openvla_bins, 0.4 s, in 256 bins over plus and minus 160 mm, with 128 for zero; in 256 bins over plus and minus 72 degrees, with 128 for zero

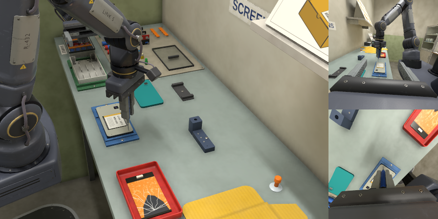R -98 7 960, -1 82 58, -46 51 -73, 12. L -242 -220 1134, 37 54 -76, -93 20 -31, 94. Base. Camera 640, 1 -82 -58

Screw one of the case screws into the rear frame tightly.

128 128 128 129 57 78 0 128 128 128 128 128 128 217 128 128 128
